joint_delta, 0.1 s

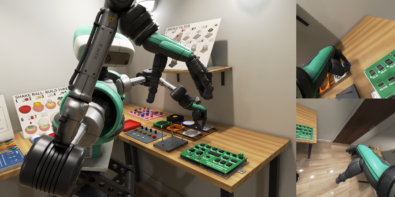R joints -21 80 95 117 98 -115 18, 300 -434 384, 0 -1 -100, 100 0 0, 96, tips 15 -12 123, 21 106 124, 4 106 125, -13 107 122, -28 104 102. L joints 106 43 -100 121 50 -95 107, 508 134 93, 6 4 -100, -87 -48 -7, 3, tips 15 -34 124, 16 -61 125, 7 -44 67, -10 -41 60, -22 -41 54. Torso joints 195. Base. Camera 216 -901 486, 4 98 -21, 99 -6 -9

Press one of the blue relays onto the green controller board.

R501502501499501499501500 L477376510440516432595497t501494498i501506498m500500500r500500500l501500500 B500500500
